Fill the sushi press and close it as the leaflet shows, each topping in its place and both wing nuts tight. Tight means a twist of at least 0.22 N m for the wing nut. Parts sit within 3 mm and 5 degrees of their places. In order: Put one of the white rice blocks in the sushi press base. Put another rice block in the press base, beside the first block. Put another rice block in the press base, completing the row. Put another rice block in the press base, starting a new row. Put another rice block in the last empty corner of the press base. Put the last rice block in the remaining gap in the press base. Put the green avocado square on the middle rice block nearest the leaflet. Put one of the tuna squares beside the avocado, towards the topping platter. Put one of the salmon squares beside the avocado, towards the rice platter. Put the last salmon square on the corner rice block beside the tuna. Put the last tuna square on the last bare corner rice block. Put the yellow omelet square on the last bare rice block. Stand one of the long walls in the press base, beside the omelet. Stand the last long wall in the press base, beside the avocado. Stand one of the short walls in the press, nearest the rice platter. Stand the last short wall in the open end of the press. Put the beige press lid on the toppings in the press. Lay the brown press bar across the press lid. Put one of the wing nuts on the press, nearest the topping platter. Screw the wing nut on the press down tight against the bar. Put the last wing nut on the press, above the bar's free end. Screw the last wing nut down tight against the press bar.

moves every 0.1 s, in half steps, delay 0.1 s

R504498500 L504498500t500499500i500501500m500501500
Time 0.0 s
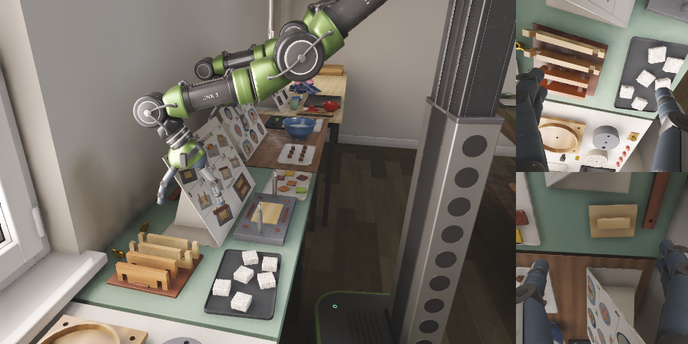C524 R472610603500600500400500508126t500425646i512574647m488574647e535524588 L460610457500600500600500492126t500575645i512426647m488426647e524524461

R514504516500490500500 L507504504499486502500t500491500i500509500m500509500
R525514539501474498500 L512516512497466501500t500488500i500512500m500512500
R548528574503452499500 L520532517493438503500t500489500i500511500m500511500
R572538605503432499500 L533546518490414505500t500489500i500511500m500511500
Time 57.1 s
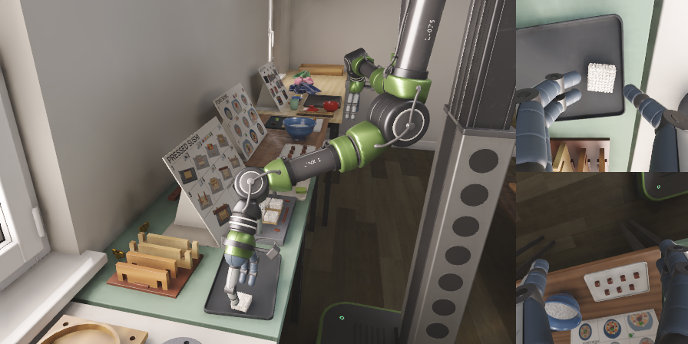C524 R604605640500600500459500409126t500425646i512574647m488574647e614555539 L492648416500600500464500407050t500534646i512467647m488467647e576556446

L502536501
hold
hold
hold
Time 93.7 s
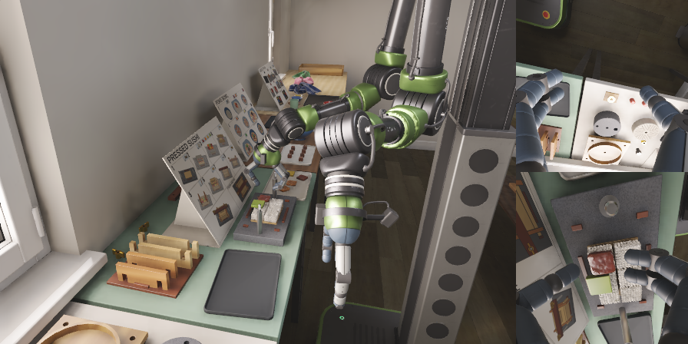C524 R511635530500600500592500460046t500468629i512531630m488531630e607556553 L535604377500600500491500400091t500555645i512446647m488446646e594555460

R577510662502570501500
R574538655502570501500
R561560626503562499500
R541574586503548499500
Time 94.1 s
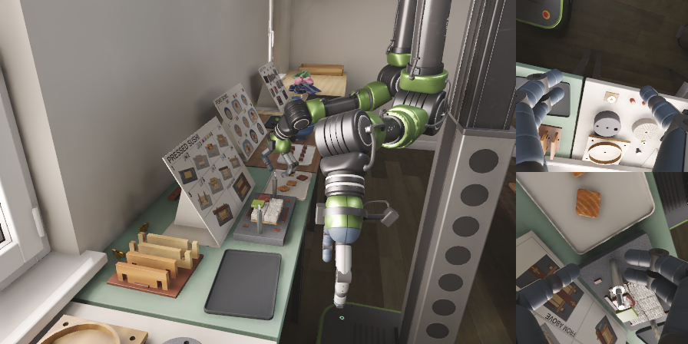C524 R522638555500600499571500429046t500468629i512531630m488531630e617556555 L535604378500600500491500400091t500555645i512446647m488446646e594555460

R525568548503532499500
R511548523
R506526509
R502512504
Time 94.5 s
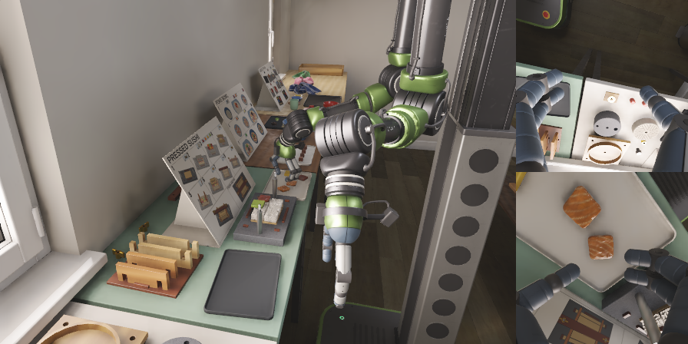C524 R526647563500600500557500418046t500468629i512531630m488531630e615556555 L535604378500600500491500400091t500555645i512446647m488446646e594555459

hold
hold
hold
R501512498
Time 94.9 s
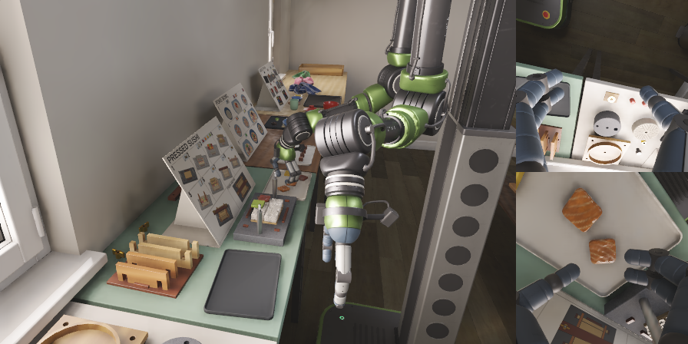C524 R526648564500600500557500418046t500468629i512531630m488531630e614556555 L535604378500600500491500400091t500555645i512446647m488446646e594555460

R502526497500502500500
R502538497
R501544498
R501542498
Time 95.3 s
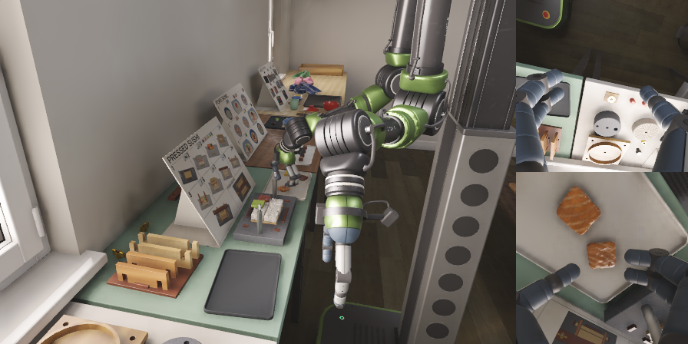C524 R526654563500600500556500417046t500468629i512531630m488531630e611556555 L535604378500600500491500400091t500555645i512446647m488446646e594555460

R502536501
R503524499
hold
hold
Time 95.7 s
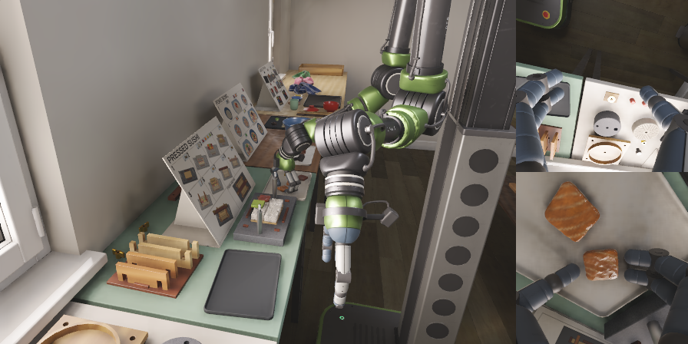C524 R526658563500600500556500417046t500468629i512531630m488531630e608556554 L535604378500600500491500400091t500555645i512446647m488446646e594555460

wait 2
Rt500504500i500495500m500495500
hold
Rt500504500i500495500m500495500
Rt500504500i500495500m500495500
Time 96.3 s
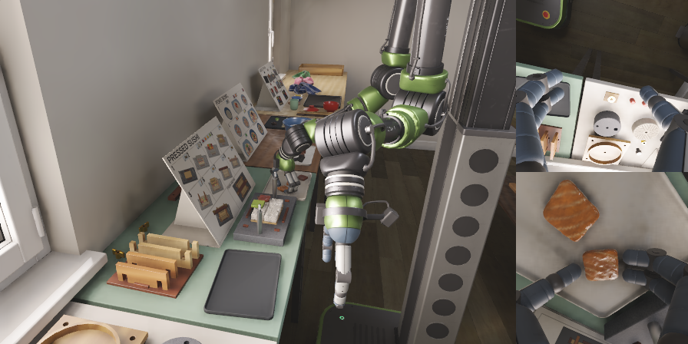C524 R526658563500600500556500417040t500471629i512528630m488527630e608556554 L535604378500600500491500400091t500555645i512446647m488446646e594555460

Rt500504500i500495500m500495500
Rt500504500i500495500m500495500
Rt500501500i500499500m500499500
Rt500503499i500499499m500499499
Rt500505497i500497498m500497498
hold
R502494501t500506498i500496499m500496499
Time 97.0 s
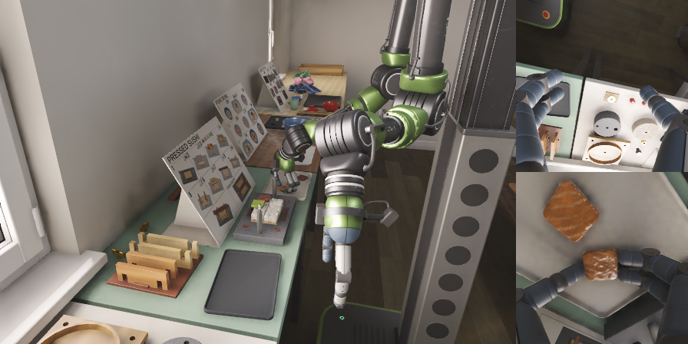C524 R526658563500600500556500417033t500474628i512524630m488524630e608556554 L535604378500600500491500400091t500555645i512446647m488446646e594555460

R502480501
R502460501500498500500t500505499
R502438501500496500500
R502406501500490500500
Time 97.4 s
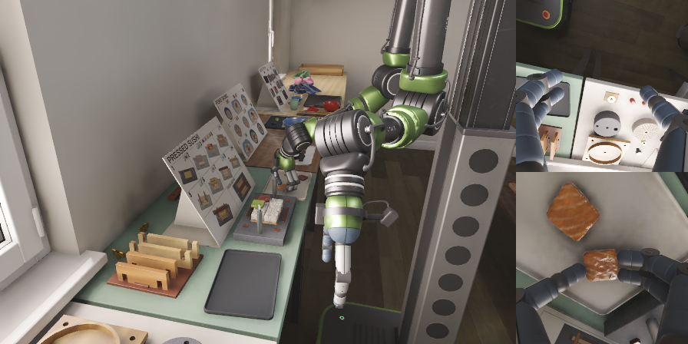C524 R526655563500600500556500417032t500474629i512524630m488524630e611556555 L535604378500600500491500400091t500555645i512446647m488446646e594555459

R502370501500486500500
R497344489500478500500
R492334471500472500500
R479364435498464499500
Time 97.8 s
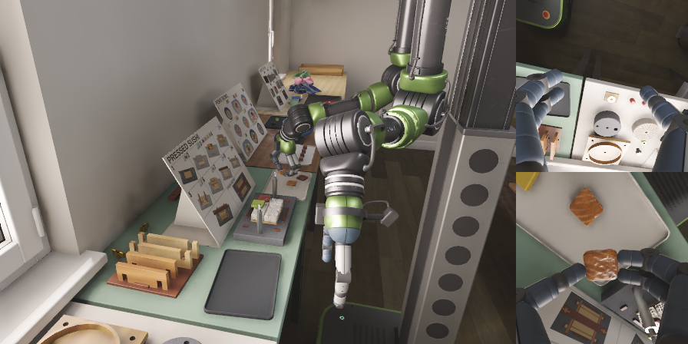C524 R526635563500600500563501422032t500474629i512524630m488524630e621556555 L535604378500600500491500400091t500555645i512446647m488446646e594555459

R461422392498458499500
R446478359498454499500
R437520338500454500500
R434540331500454500500
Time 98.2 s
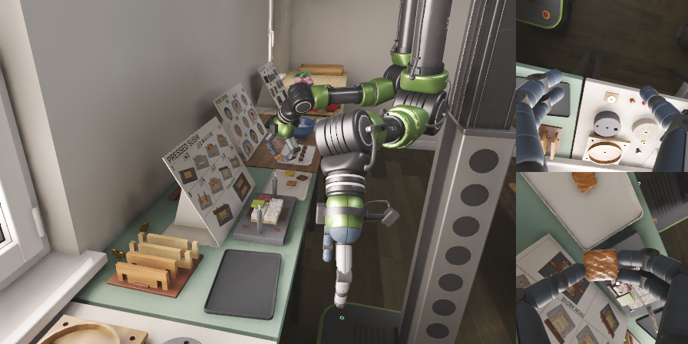C524 R519623546500600500579500438032t500474629i512524630m488524630e614556555 L535604378500600500491500400091t500555645i512446647m488446646e594555459

R437550328498454499500
R437554330497456501500
R441558335497456501500
R450562359497462501500
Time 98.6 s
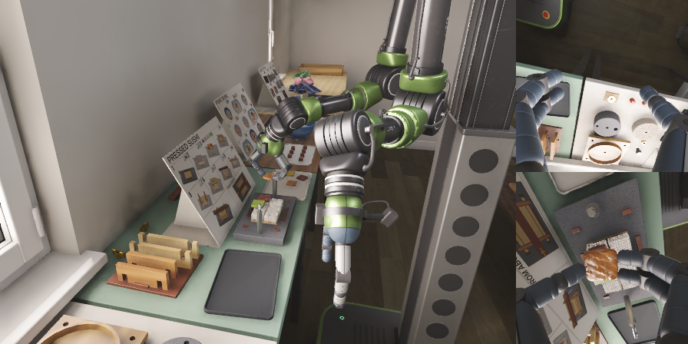C524 R509631519500600501591500459032t500474629i512524630m488524630e598555548 L535604378500600500491500400091t500555645i512446647m488446646e594555460

R463564395497468501500
R479556435497478501500
R490540466
R498522487
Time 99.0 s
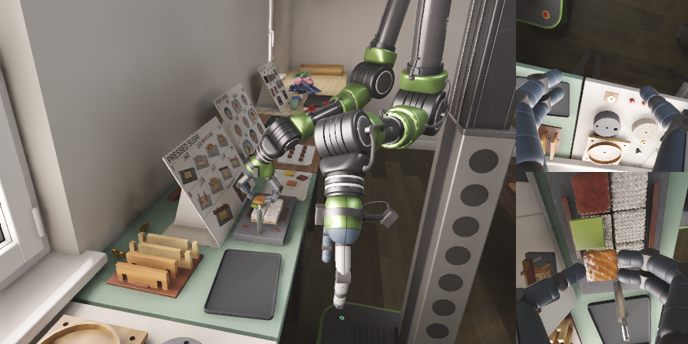C524 R503640503501600501597500475032t500474629i512524630m488524630e588552540 L535604377500600500491500400091t500555645i512446647m488446646e594555460

hold
hold
hold
R500500500
